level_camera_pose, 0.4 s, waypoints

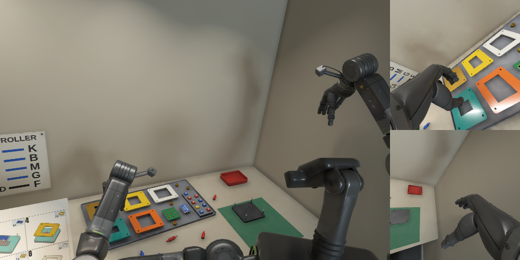R 498 305 945, 0 100 0, 14 0 99, 96, tips 15 -12 123, 21 106 124, 4 106 125, -13 107 122, -28 104 102. L -209 685 857, -1 100 1, 46 2 -89, 43, tips 15 -18 125, 24 -76 125, 6 -76 125, -10 -40 66, -22 -39 60. Base. Camera 1599, 4 39 92, 99 -10 0
R625576486500600500514500599096t500500500i500500500m500500500r500500500l500500500 L448671464499600501546502411043t500500500i500500500m500500500r500500500l500500500 B500500500

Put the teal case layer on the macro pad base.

L439689461499600502551502414044
